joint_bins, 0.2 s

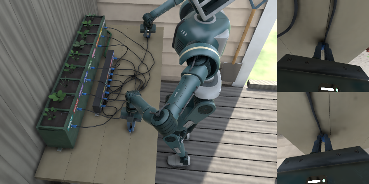R joints 20 79 -50 109 -128 75 -59, 337 -477 835, 2 -32 -95, 100 8 0, 12. L joints 68 65 -103 117 -127 80 -35, 350 347 835, 4 31 -95, -99 11 -1, 12. Torso joints 448. Base. Camera 213 1029 1961, 9 -64 -76, -99 -12 -1

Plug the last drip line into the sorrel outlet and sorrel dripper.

129 129 128 129 129 130 126 0 129 129 129 129 129 129 128 0 128 128 128 128
